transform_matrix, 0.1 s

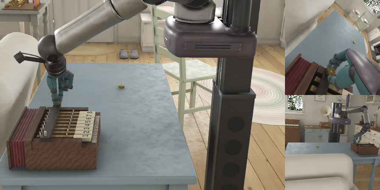R 514 118 902, 0 0 -100, -3 -100 0, 16, tips 11 31 124, 26 61 124, 6 64 125, -10 42 56, -22 42 51. Base. Camera 296 1425 1431, -5 -93 -36, -100 4 2
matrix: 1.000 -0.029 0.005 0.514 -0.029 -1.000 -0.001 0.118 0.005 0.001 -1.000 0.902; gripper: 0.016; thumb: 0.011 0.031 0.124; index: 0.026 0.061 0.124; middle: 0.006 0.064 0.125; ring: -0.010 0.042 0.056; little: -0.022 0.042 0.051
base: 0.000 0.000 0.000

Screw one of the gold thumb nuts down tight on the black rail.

matrix: 1.000 -0.031 0.001 0.513 -0.031 -1.000 -0.005 0.117 0.001 0.005 -1.000 0.902; gripper: 0.001; thumb: 0.026 0.070 0.104; index: 0.020 0.042 0.116; middle: 0.005 0.045 0.116; little: -0.021 0.041 0.051
